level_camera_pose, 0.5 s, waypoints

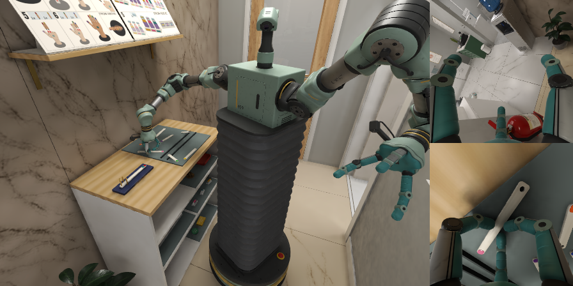R -402 725 1134, -1 100 0, 2 0 100, 19, tips 0 -21 132, 10 7 133, -16 9 132. L 351 340 381, -78 41 -47, -37 30 88, 142, tips 0 82 147, 71 -41 147, -71 -41 147. Base. Camera 732, -1 51 86, 100 1 0
R400681533499600500502500600019t500500500i500500500m500500500 L588585345422541453463530588142t500500500i500500500m500500500 B500500500

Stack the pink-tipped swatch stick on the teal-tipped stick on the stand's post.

R400679533499600500502500600001t500504499i499498498m504498498 B500500501
